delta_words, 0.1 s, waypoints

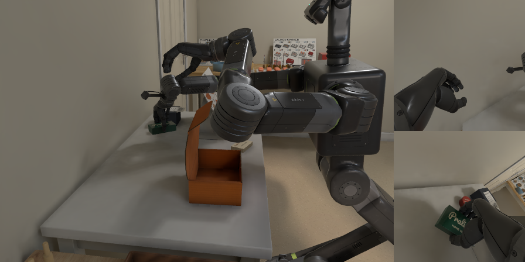R -163 451 1284, 2 100 0, -45 1 89, 53, tips 15 13 124, 21 81 125, 4 81 125, -13 81 122, -27 88 110. L -72 159 943, -62 77 13, 75 63 -18, 21, tips 15 -28 124, 21 -65 125, 4 -65 125, -13 -66 122, -27 -67 109. Base. Camera 1330, 0 35 94, 100 1 0

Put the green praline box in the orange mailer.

R right 33 up 33 near 30 ccw 15 tipright 1 close 15t500521497i500489499m500494499r500496500l500501500 L down 1 near 1 tipaway 0 open 1t500500500m500499500r500500500l500500500 B500500500
